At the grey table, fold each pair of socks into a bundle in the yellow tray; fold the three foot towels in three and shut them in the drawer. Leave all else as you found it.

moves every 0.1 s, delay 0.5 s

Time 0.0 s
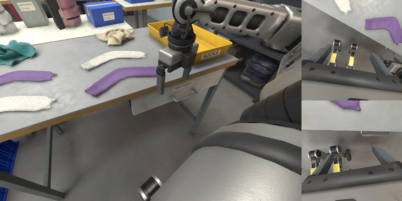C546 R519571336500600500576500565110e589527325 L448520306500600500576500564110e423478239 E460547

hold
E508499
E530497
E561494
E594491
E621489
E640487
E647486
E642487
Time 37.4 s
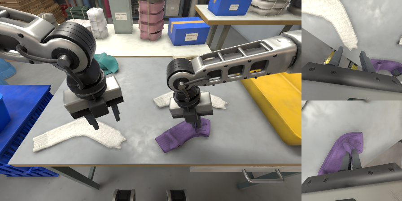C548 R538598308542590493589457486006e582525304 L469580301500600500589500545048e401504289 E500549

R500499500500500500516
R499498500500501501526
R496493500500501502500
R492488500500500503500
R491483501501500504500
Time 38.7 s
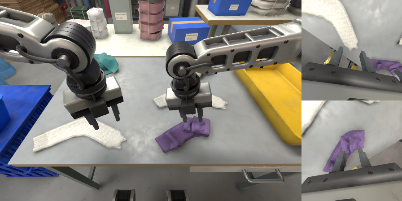C548 R534588309529596495594471484036e588521300 L469580301500600500589500546048e401504289 E500549

R508494500501501508500
R504497500
R502500500500500501500
hold
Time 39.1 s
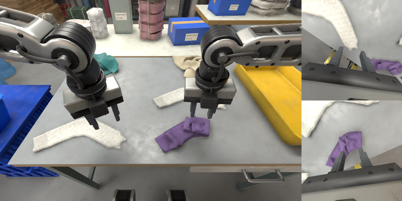C548 R539583309510600498598490481039e601521292 L469580301500600500589500545048e400504289 E500549

hold
R510498500500504500506 L507501499
R521496500500508500514 L515503498500500500497
R531495500500512500500 L523505497
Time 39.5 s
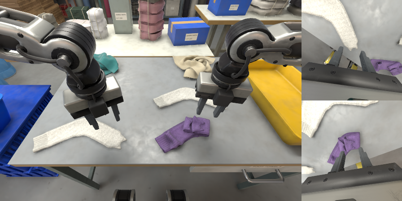C548 R542581309500600500598500480039e610522284 L469580301500600500589500546048e401504289 E500549

R536494501500514500508e520498471 L527505497501500499500e527496516
R539493501500514500500 L529505497
R540492500500514499508 L529505496500500499497
R539493500500515499500 L530506496500500499500
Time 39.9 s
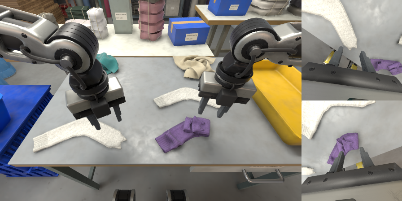C548 R547581309500600500597500474053e613522280 L472581300500600500589500545046e404504292 E500549

R539493500500515500509 L529506496
R539493500500515500500 L529506496
R539493500500515499509 L529506497501501499496
R539493501500516499500 L528507497
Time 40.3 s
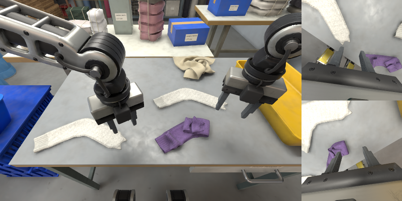C548 R562579310500600500590500456069e620523270 L483584299500600500589499545042e413504297 E500549

R538494501500516500507 L527509497500500499500e529502505
R535495501500516500500 L525510497e527504504
R532496501500517499505 L523511498
R528496501500517499500 L521514498
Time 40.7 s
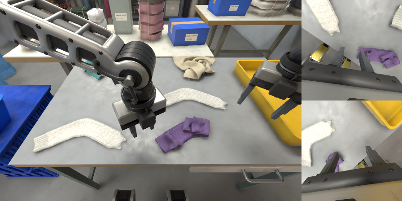C548 R579576310500600500578500437086e626525257 L496586297501600501589499545039e426505303 E500549

R526497501500516500500 L518517498
R522499501500516500500 L511519499
R517500500500516499500 L504519500
R512500500500513499500 L500516500
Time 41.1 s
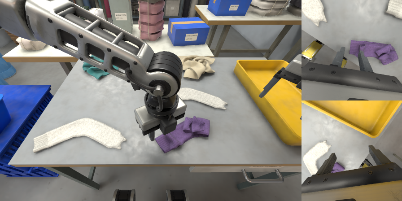C548 R595573310500600500560500420099e628527247 L507590296502600501589498545038e439507305 E500549

R508500500500509500500 L500511500
R504500500500505500500 L500506500
R501500500
hold
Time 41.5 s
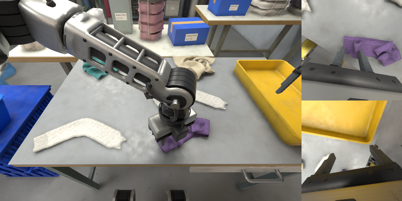C548 R606572310500600500535500406099e629528243 L513599295502600501589498545038e448513307 E500549

hold
hold
L500501500
hold
